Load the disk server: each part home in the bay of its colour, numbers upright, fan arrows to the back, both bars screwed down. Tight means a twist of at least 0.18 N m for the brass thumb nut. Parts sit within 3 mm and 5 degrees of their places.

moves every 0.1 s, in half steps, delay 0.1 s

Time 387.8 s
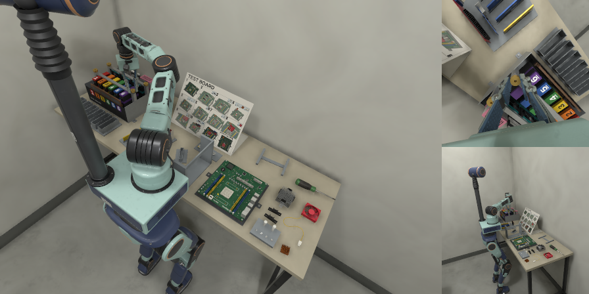C548 R401705534500600500409500459024e459635468

R502502501500586500500e503500500
R502502501500604500500
R502502501500612500500
R502502501501612498500e497494500
R502502501501612498500
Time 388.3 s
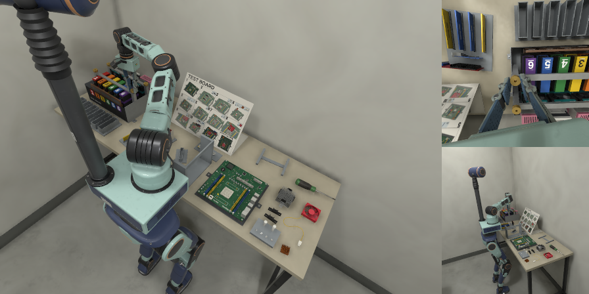C548 R401705534500600500411500545024e458633468

R502502501500612500500
R502502501498614499500e493496499
R502502501498614499500
R502502501500614500500
R502502501500614500500e497492500
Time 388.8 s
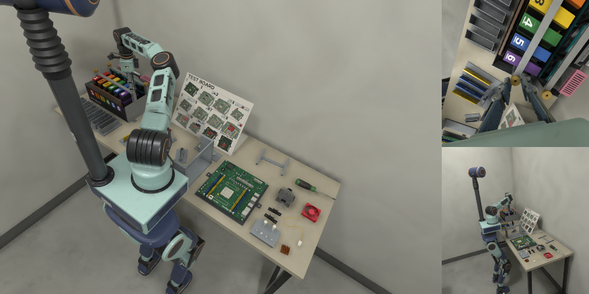C548 R401705534500600500497500600024e458631467

R502502501498612499500
R502502501498612499500e493496499
R502502501498610499500
R502502501500614500500e497494500
R502502501501612498500
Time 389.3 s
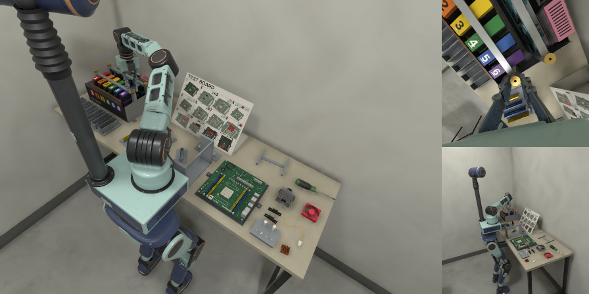C548 R401705533500600499586500552024e457629467

R502502501501614498500
R500500503500612500500e493490499
R500500503500612500500
R500500503501614498500e494492498
R500500503500614497500
